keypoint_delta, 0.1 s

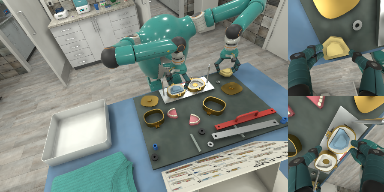R 85 585 654, -2 100 2, -75 -3 66, 74, tips 0 -46 145, 12 45 147, -12 45 146. L 385 632 774, 2 100 0, -99 2 12, 64, tips 0 41 145, 12 -40 146, -12 -40 147. Base. Camera 686, -13 70 71, 98 18 0

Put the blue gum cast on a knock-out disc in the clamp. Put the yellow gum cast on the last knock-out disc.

R503501481474499473530501527t500500500i500501500m500501500 L486460493515500482485500518t500464489i500529493m500530493 B500500500
